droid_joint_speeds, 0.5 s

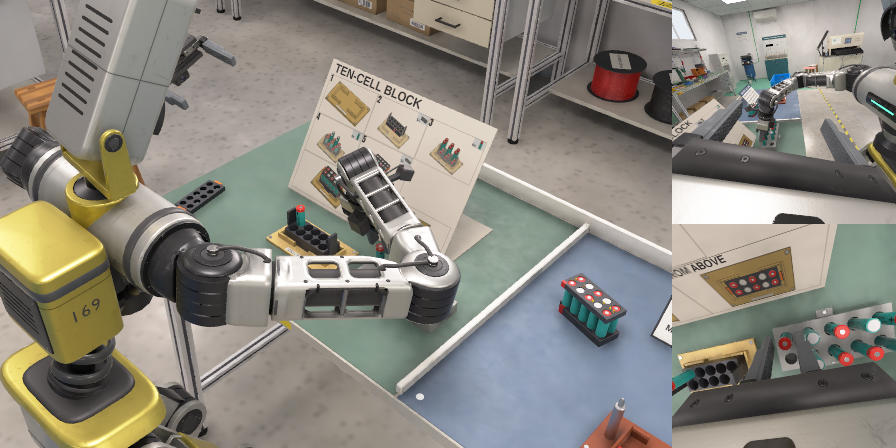R joints 80 44 -82 109 -114 86 67, 483 -166 78, 32 -1 -95, -4 -100 0, 30. L joints 39 39 3 123 -58 75 -41, 338 126 371, 3 -100 -7, -94 0 -33, 110. Torso joints 348. Base. Camera -387 -854 996, 58 53 -62, 68 -74 0

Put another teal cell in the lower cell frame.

[0.00, 0.00, 0.00, 0.00, 0.00, 0.00, 0.00, 1.00, 0.00, 0.00, 0.00, 0.00, 0.00, 0.00, 0.00, 0.00, 0.000, 0.000, 0.000, 0.000]
